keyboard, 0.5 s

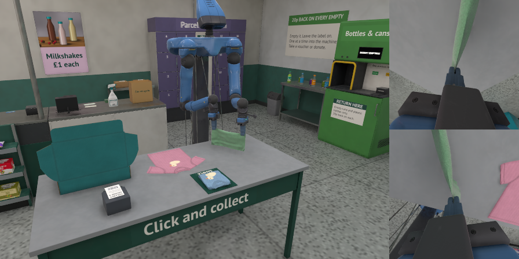R 148 666 1870, 5 99 -11, -55 -7 -83, 2. L 347 665 1740, 5 99 -11, 55 6 83, 2. Base. Camera 830, 0 34 94, 100 1 0

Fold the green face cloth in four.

R> a3 w29 i1 e13 l2 x1 L> a39 f1 s12 e13 l2 x2
